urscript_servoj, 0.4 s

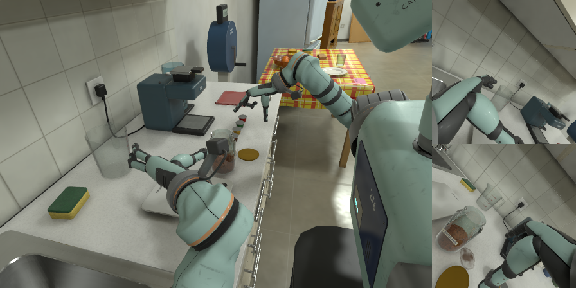R joints -11 55 50 138 100 -98 44, 345 -420 155, 27 2 -96, 96 7 27, 61, tips 13 -11 103, 13 89 104, 5 37 63. L joints 48 29 -29 140 45 -81 144, 415 -30 263, 15 -98 -13, -99 -15 1, 81, tips 12 31 89, 18 -110 90, 3 -111 91. Torso joints 253. Camera 219 335 517, 26 -81 -52, -96 -28 -5
servoj([-0.1978, 0.9558, 0.8687, 2.4161, 1.7520, -1.7059, 0.7653]) # right
rq_move(63) # right
set_thumb([0.013, -0.011, 0.103]) # right
set_index([0.013, 0.089, 0.104]) # right
set_middle([0.005, 0.037, 0.063]) # right
servoj([0.8295, 0.4983, -0.5058, 2.4435, 0.7820, -1.4104, 2.5134]) # left
rq_move(0) # left
set_thumb([0.012, 0.031, 0.089]) # left
set_index([0.018, -0.110, 0.090]) # left
set_middle([0.003, -0.111, 0.091]) # left
set_torso([0.253])

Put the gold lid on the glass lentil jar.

servoj([-0.2021, 1.0313, 0.7237, 2.3502, 1.7356, -1.7234, 0.7978]) # right
set_thumb([0.013, -0.010, 0.103]) # right
set_index([0.014, 0.089, 0.104]) # right
set_middle([0.005, 0.036, 0.063]) # right
servoj([0.8195, 0.4006, -0.6215, 2.4138, 0.6435, -1.4717, 2.5438]) # left
set_thumb([0.013, 0.031, 0.089]) # left
set_index([0.018, -0.110, 0.089]) # left
set_middle([0.003, -0.111, 0.090]) # left
